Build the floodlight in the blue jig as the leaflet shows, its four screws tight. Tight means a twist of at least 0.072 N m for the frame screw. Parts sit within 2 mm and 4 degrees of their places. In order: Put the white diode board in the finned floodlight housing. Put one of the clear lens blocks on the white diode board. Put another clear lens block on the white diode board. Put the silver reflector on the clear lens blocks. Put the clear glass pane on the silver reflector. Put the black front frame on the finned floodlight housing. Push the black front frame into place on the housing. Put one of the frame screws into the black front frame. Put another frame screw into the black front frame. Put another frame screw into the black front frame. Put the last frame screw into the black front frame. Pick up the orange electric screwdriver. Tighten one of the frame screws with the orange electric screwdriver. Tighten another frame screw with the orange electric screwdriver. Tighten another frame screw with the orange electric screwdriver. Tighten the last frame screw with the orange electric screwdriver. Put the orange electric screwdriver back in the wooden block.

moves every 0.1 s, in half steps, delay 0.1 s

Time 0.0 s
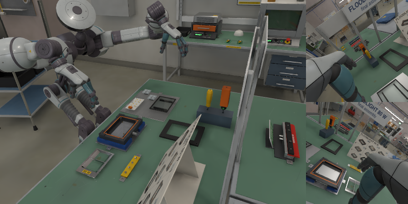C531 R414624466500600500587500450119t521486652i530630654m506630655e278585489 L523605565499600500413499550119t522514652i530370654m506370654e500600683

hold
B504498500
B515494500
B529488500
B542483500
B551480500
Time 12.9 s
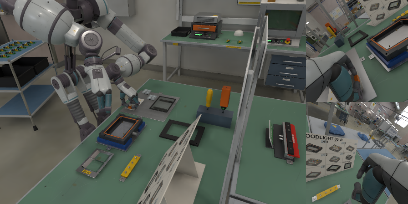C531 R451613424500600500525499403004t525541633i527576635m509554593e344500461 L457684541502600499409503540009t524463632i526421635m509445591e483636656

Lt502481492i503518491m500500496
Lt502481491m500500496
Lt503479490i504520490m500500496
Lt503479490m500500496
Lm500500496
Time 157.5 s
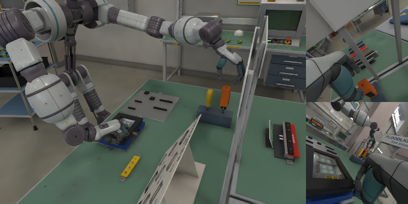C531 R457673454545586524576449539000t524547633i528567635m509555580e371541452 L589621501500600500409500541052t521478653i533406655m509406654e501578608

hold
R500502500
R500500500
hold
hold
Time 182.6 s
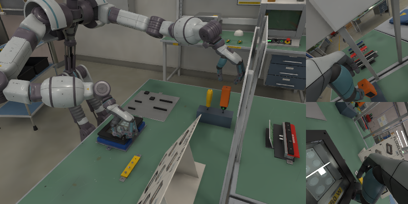C531 R456674455490590458597500477006t524540633i527577635m508554593e326601457 L589621501500600500409500541052t521478653i533406655m509406654e501578608

hold
R500502500
R500502500
R500504500
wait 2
R500502500
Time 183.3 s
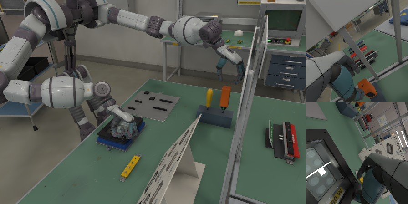C531 R456675455490590458597500477006t524540633i527577635m508554593e327601458 L589621501500600500409500541052t521478653i533406655m509406654e501578608

hold
hold
R500502500
hold
hold
R500502500
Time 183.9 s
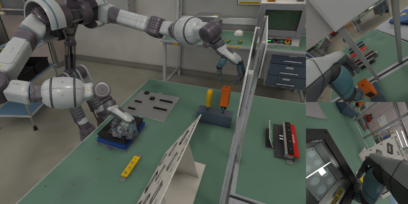C531 R456675455490590458597500477006t524540633i527577635m508554593e327601458 L589621501500600500409500541052t521478653i533406655m509406654e501578608

hold
R500500500
hold
Rt500500501
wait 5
Rt500504500i500496500
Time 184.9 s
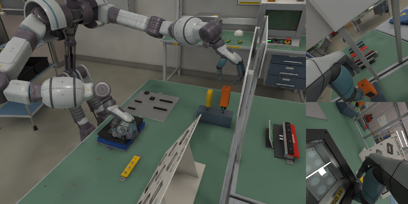C531 R456675455490590458597500477005t524540633i527577635m508554593e327601458 L589621502500600500409500541052t521478653i533406655m509406654e501578608

Rt500505500
R500500500i500495500
Rt500503500i499500500
Rt500503500
Rt500503500i500501500
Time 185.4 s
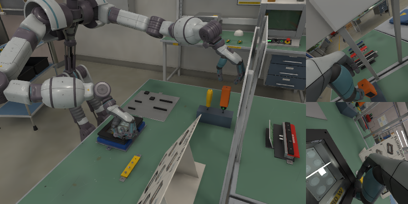C531 R456675455490590458597500477000t524545633i527574636m508554593e327601458 L589621501500600500409500541052t521478653i533406655m509406654e501578608

Rt500504500
Rt500504500
Rt500504500
Rt500500499i500498499m500500499
Ri501497499m500500496
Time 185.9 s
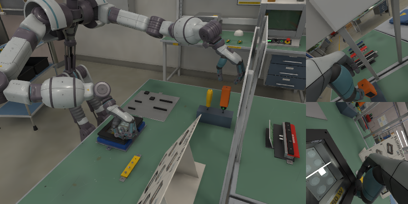C531 R456675455490590458597500477000t524550634i527575636m508554593e326601458 L589621501500600500409500541052t521478653i533406655m509406654e501578608

Rt501500499i501496499
Rt501501499m500500496
Ri500496498m500500496
Rt500502499m500500496
Rm500500496
